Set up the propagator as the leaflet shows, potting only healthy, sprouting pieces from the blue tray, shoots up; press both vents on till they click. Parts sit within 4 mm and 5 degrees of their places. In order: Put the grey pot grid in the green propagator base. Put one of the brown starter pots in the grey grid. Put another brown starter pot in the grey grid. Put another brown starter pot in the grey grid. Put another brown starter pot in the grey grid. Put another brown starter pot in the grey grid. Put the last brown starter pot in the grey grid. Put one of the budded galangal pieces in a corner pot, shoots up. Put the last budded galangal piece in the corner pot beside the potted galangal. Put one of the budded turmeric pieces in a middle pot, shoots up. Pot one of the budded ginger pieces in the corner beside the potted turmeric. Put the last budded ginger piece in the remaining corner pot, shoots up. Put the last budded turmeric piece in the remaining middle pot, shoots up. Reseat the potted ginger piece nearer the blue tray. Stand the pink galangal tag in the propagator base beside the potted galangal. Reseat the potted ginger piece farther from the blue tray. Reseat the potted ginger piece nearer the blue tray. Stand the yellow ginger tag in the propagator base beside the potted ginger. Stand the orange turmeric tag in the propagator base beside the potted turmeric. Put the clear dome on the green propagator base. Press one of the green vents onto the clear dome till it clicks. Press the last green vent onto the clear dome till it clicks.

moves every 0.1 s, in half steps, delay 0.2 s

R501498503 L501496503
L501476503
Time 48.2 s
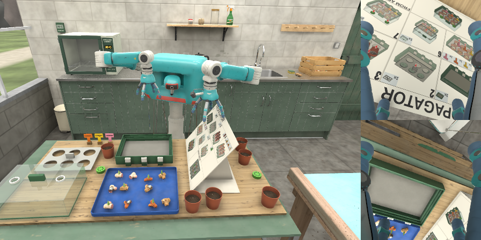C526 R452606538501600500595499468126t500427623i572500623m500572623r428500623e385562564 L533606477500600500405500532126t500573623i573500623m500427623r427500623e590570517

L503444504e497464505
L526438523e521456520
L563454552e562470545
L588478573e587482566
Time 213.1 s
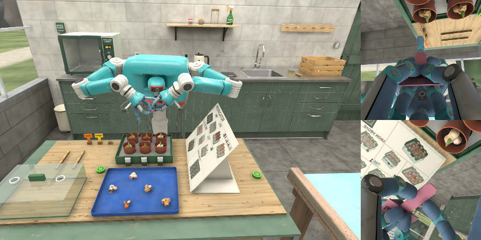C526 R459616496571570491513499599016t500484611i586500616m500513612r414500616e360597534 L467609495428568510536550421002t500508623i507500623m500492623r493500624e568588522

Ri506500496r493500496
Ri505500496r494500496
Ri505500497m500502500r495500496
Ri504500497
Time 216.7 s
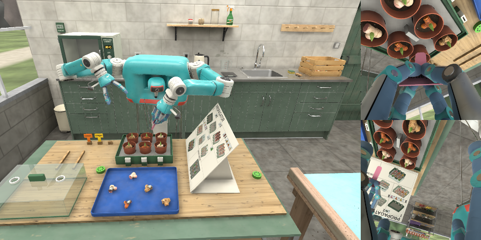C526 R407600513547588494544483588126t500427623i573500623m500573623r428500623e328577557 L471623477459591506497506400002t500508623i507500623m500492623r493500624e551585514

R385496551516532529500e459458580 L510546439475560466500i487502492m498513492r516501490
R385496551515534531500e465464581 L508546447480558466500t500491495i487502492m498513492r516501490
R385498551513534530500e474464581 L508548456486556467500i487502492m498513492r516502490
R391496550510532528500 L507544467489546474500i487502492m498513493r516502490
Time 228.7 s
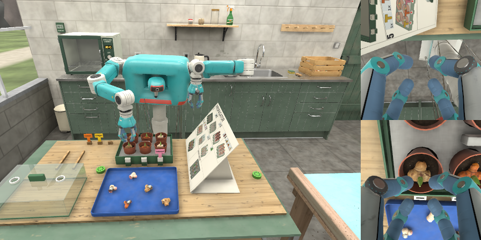C526 R434642473500600500577500436029t500479623i522500623m500521623r478500623e385589527 L520614519500600500431500428030t500522623i522500623m500478623r478500624e588565541

R499528502t500505500i495500500m500495500r506500500
R499514502t500505500i495500500m500495500r506500500
Rt500505500i495500500m500495500r506500500
R501496503t500505500i495500500m500495500r506500499
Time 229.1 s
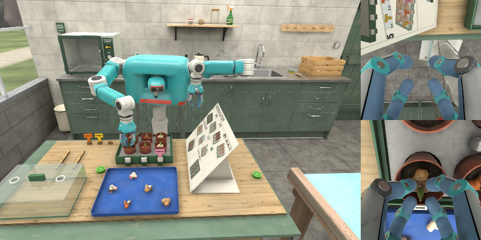C526 R433650473500600500577500436017t500485623i516500623m500516623r485500624e385591527 L520614519500600500431500428030t500522623i522500623m500478623r478500624e588565541

Rt500505500i494500500m500495500r506500499
Rt500505500i494500500m500494500r506500500
Rt500505500i494500500m500494500r505500500
Rt500502498i495500497m500495497r504500497
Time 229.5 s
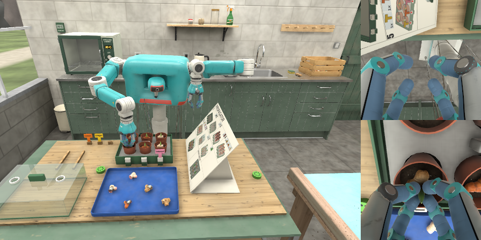C526 R433650473500600500577500436007t500491623i511500624m500511624r491500623e385591527 L520614519500600500431500428030t500522623i522500623m500478623r478500624e588565541

Rt500503497i494500496m500494496r506500496
hold
Rr505500497
Rm500495497
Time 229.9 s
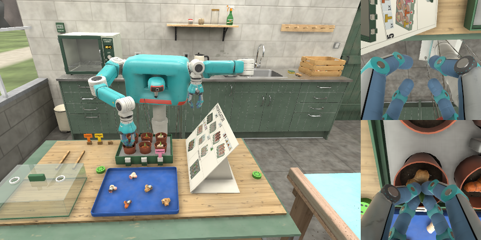C526 R433650473500600500577500436005t500491623i510500624m500510624r492500623e385591527 L520614519500600500431500428030t500522623i522500623m500478623r478500624e588565541

R501494503500502500500
R501494503500504500500
R501494503500506500500
R500496504498506499500
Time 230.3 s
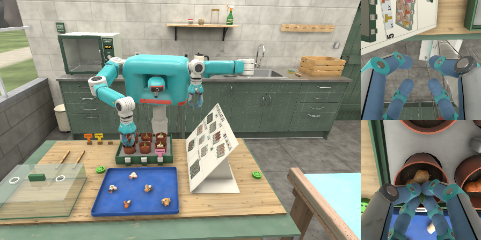C526 R433650473500600500576500435005t500492623i510500623m500510623r492500623e385591527 L520614519500600500431500428030t500522623i522500623m500478623r478500624e588565541

R500500504
R499502502501502498500
hold
R501498503500500500500
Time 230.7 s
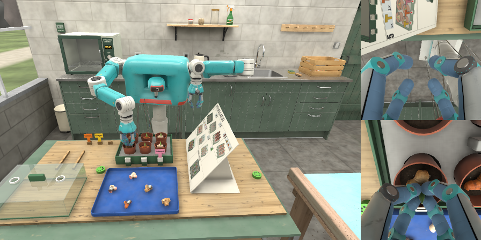C526 R433650474500600499574499433005t500492623i510500623m500510623r492500623e385592527 L520614519500600500431500428030t500522623i522500623m500478623r478500624e588565541

R501498503
hold
Rt500502499i496500498m500496498r504500498
Rt500501499i499500499m500499499r501500499
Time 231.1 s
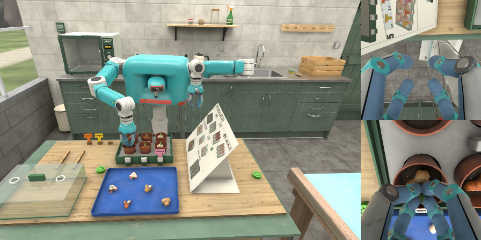C526 R433650474501600500574499433005t500492623i510500623m500510623r492500623e385592527 L520614519500600500431500428030t500522623i522500623m500478623r478500624e588565541

R499494502t500499500i501500500m500501500r499500500
Rt500498500i502500500m500502500r498500500
R501492503t500496500i503500500m500503500r497500500
R502480501t500495500i504500500m500504500r495500500
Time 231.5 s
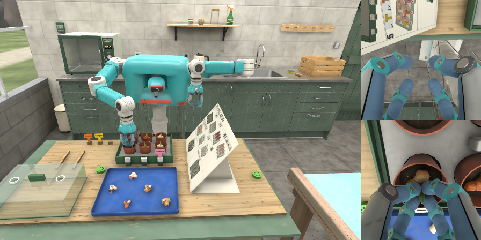C526 R433650474501600500574499433008t500490623i511500624m500511623r490500623e384592527 L520614519500600500431500428030t500522623i522500623m500478623r478500624e588565541

R498466504t500489500i510500500m500510500r489500500
R486454513r490500500
R470444527r492500500
R440446547
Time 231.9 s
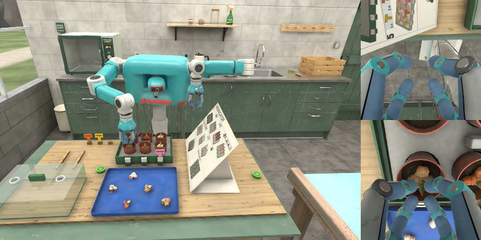C526 R432644475501600500574499433024t500481623i518500623m500518623r483500623e382589527 L520614519500600500431500428030t500522623i522500623m500478623r478500624e588565541

R416456566
R406464576e381482538
R404466580e387484548
R404466580e393488558
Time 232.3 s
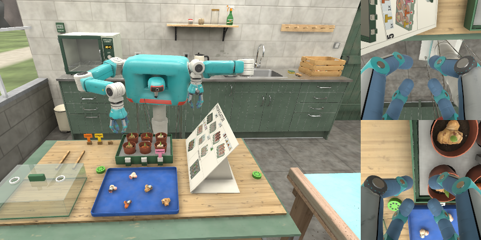C526 R416634487501600499574499433030t500478623i522500623m500521623r479500623e359585533 L519614519500600500431500428030t500522623i522500623m500478623r478500624e588565541

R403468577503500499500e401480565
R403470577e409476571
R405468578e416478579
R403466577502500501500
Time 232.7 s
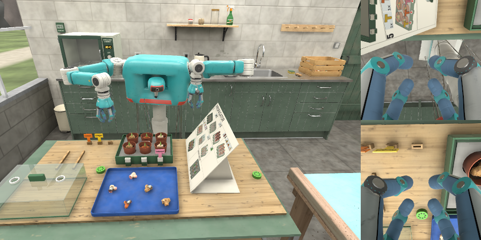C526 R395627504501600499574499433030t500478623i522500624m500522623r478500623e337581547 L520614519500600500431500428030t500522623i522500623m500478623r478500624e588566541

R403468577
R406468576
R406466576503500499500
R411468572
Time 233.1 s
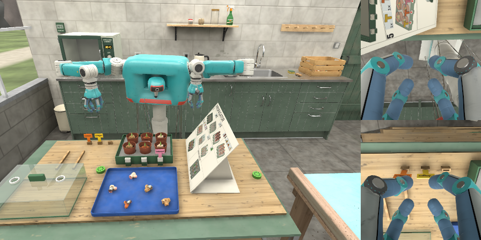C526 R373620521500600499574499433030t500478623i522500624m500522623r478500623e320574570 L520614519500600500431500428030t500522623i522500623m500478623r478500624e588565541

R417472564502500501500
R436478551
R459484534
R479490518
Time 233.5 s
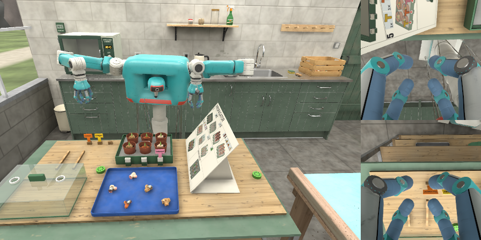C526 R356615535500600500574500433030t500478623i522500624m500522623r478500623e314564594 L520614519500600500431500428030t500522623i522500623m500478623r478500624e588565541

hold
hold
hold
hold
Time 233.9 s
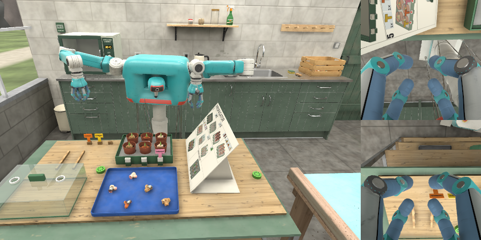C526 R353614537500600500574500433030t500478623i522500624m500522623r478500623e314562598 L520614519500600500431500428030t500522623i522500623m500478623r478500624e588565541

hold
R498498499
hold
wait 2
B500500498
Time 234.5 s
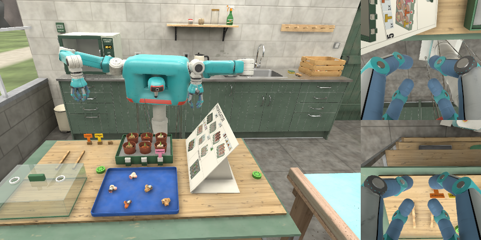C526 R353614537500600500574500433030t500478623i522500624m500522623r478500623e314563598 L520614519500600500431500428030t500522623i522500623m500478623r478500624e588565541

B498500491
B496500481
B495500472
R499496506 L500496504 B494499463
B492498455
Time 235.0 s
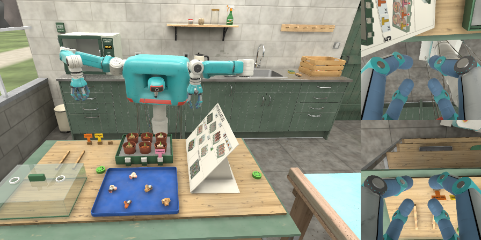C526 R351614541500600500572500430030t500478623i522500624m500522623r478500623e314563606 L517614518500600500428500430030t500522623i522500623m500478623r478500624e585565536

B491497447
R499498502 L497498501 B490496439
R500498504500502500500 B488494431
B487493424
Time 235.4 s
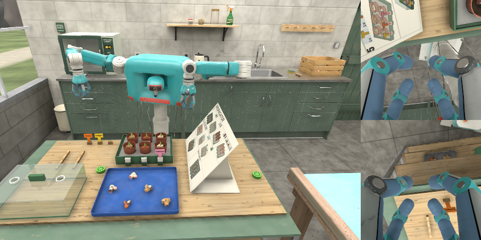C526 R345614561500600500562500421030t500478623i522500624m500522623r478500623e318562631 L506614515500600500420500441030t500522623i522500623m500478623r478500624e576565522

R499498502 L500498500500502500500 B487491416
B487490408
B486489401
B486487397
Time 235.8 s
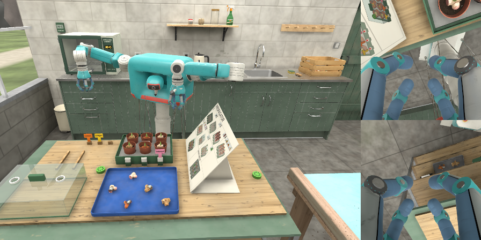C526 R341614588500600500545500411030t500478623i522500624m500522623r478500623e328562663 L491614513500600500410500457030t500522623i522500623m500478623r478500624e560565507

B487486394
R499498502 B488484394
L497498501 B489483398
B490481405
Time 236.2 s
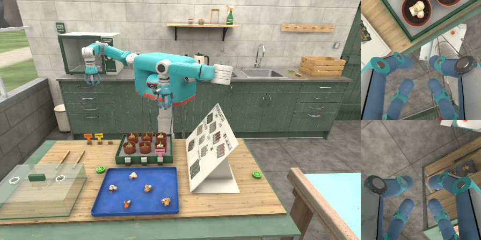C526 R343614621500600500524500403030t500478623i522500624m500522623r478500623e348562697 L472614514500600500402500479030t500522623i522500623m500478623r478500624e538565492

B491479414
R499498497 B491476423
B492475431
L503498499 B492474438
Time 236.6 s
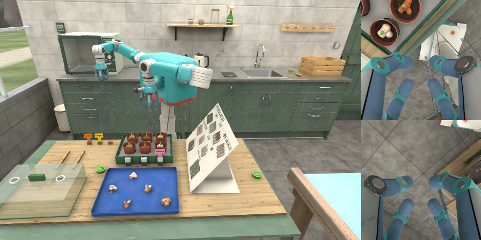C526 R350614650500600500503500400030t500478623i522500624m500522623r478500623e370562722 L453614517500600500400500500030t500522623i522500623m500478623r478500624e514565482

B493472451
R501498498 B495470461
B497469473
L500498500
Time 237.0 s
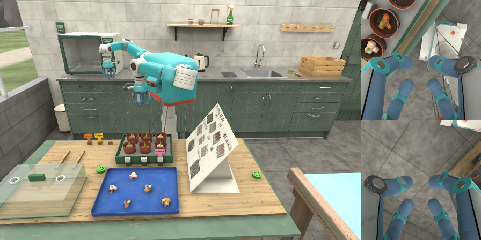C526 R358614666500600500489500401030t500478623i522500624m500522623r478500623e385562734 L442614521500600500401500513030t500522623i522500623m500478623r478500624e498565478

R499498497 L503498499500498500500
R503496499500498500500
hold
hold
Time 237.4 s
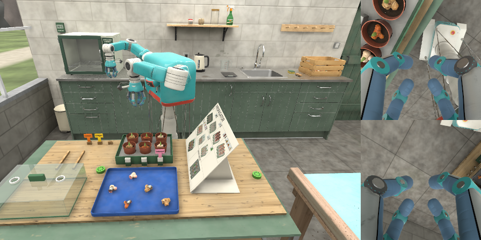C526 R359614669500600500486500401030t500478623i522500624m500522623r478500623e388563736 L438614522500600500401500516030t500522623i522500623m500478623r478500624e494565477

hold
L503498499
hold
hold
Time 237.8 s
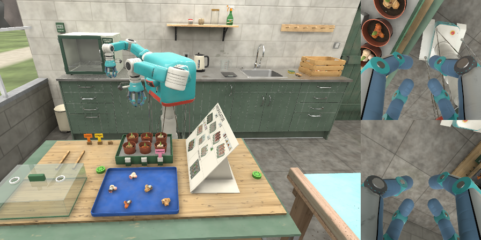C526 R358614668500600500487500401030t500478623i522500624m500522623r478500623e387563735 L438614521500600500401500516030t500522623i522500623m500478623r478500624e495565477

hold
L471514491500486500500 B500500500
L443532483500470500500
L417548473500458500500
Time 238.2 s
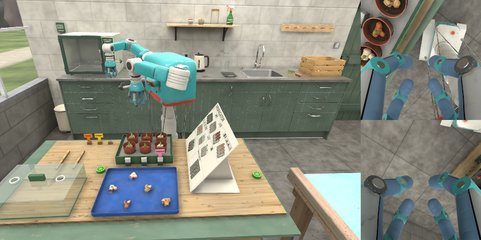C526 R358614669500600500487500401030t500478623i522500624m500522623r478500623e385562734 L438614521500600500401500514030t500522623i522500623m500478623r478500624e494566477

R506498506 L403554472500450500500
R509496509 L398556474499448502500
L397558471499448502500
R498498499 L395560468499446502500
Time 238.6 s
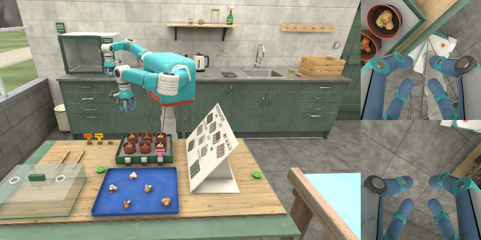C526 R358614669500600500487500401030t500478623i522500624m500522623r478500623e387562735 L419625515501600501402501481030t500522623i522500623m500478623r478500624e479575479

L397558467497446501500
R502498501 L404554471497448501500
R502496501 L416546475499452502500
R501496498 L435536476499462502500
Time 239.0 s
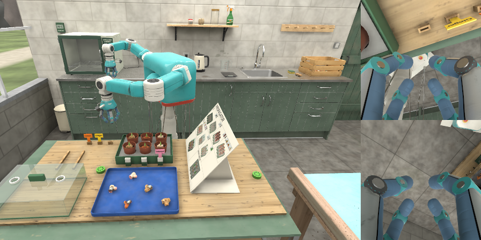C526 R358614669500600500487500401030t500478623i522500624m500522623r478500623e387562735 L396639508501600500417501444030t500522623i522500623m500478623r478500624e462583486

L454526484499476502500
L477510492499488502500
L494498499
L502496501
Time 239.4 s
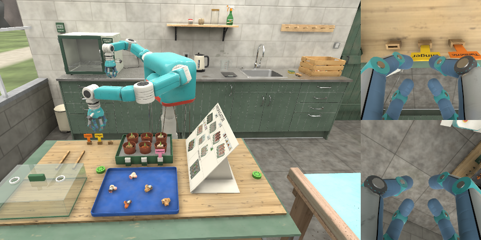C526 R358614669500600500487500401030t500478623i522500624m500522623r478500623e387562735 L383647504501600500433501426030t500522623i522500623m500478623r478500624e453587492

hold
L502502501t500495500i495500500m500504500r505500500
L502520501i494500500m500505500r506500500
R502498501 L504540502t500494500m500505500r506500500
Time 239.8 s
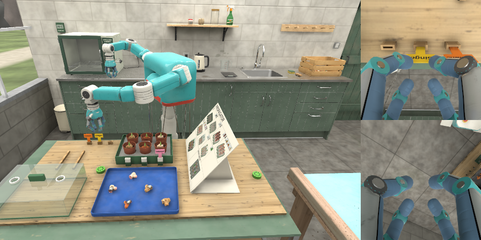C526 R358614669500600500487500401030t500478623i522500624m500522623r478500623e387562735 L383646504500600500434500425030t500522623i522500623m500478623r478500624e453587492

L504544502499500502500t500494500i494500500m500505500r506500500
L504536502t500495500i494500500m500505500r506500500
L501518503t500494500i494500500m500506500r506500500
L502504501t500494499i494500499m500506499r507500499
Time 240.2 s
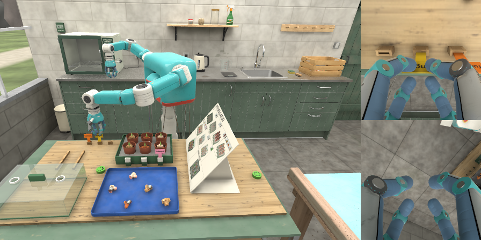C526 R358614669500600500487500401030t500478623i522500624m500522623r478500623e387563735 L383655504500600500434500425017t500514623i515500624m500484623r485500624e453592492

Lt500494499i494500499m500506499r507500499
Lt500495500i494500500m500506500r507500500
Lt500501500i495500500r501500499
Lt500497498i496500497m500504498r506500496
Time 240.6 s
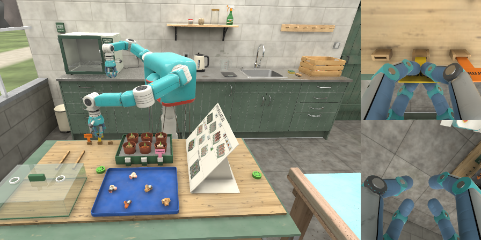C526 R358614669500600500487500401030t500478623i522500624m500522623r478500623e387563735 L383657504500600500434500425006t500509623i509500623m500490623r491500624e453592492

Lt500493495i491500493m500508494r511500492
Lt500490494i487500491m500512492r515500491
hold
hold
